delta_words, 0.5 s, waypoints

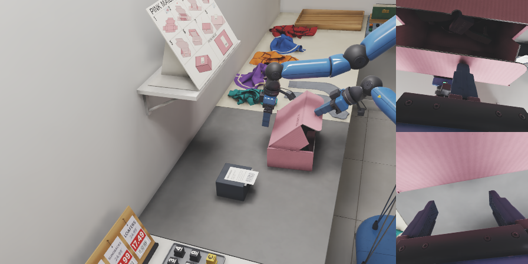R 217 947 1486, -12 99 4, -28 0 -96, 94. L 404 866 1371, -73 61 30, -39 0 -92, 0. Base. Camera 1076, -5 56 83, 100 9 0

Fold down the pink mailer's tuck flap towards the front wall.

R right 11 down 34 near 2 tipaway 0 L left 1 down 10 tipaway 1 tipleft 2 open 1 B500500500
